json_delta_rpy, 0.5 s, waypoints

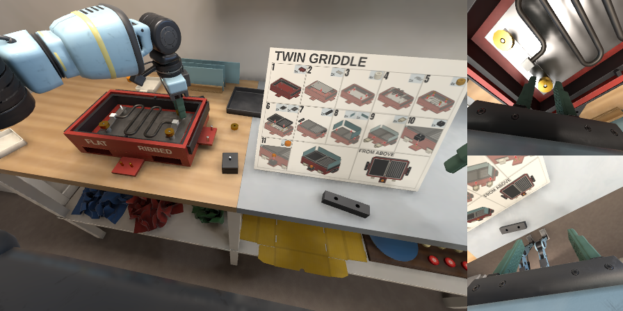R 426 -345 195, 1 0 -100, -25 -97 0, 80. L 640 259 78, 1 1 -100, 78 62 1, 33. Base. Head 10 50. Camera 198 13 434, 63 11 -77, 17 -98 0

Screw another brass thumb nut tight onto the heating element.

{"right": {"position": {"x": 0.0, "y": 0.0, "z": 0.1}}, "left": {"position": {"x": -0.2, "y": -0.2, "z": 0.1}, "rotation": {"roll": -0.5, "pitch": -0.2, "yaw": 63.8}}, "base": {"forward": 0.1, "left": 0.2, "turn_left": 0.0}}
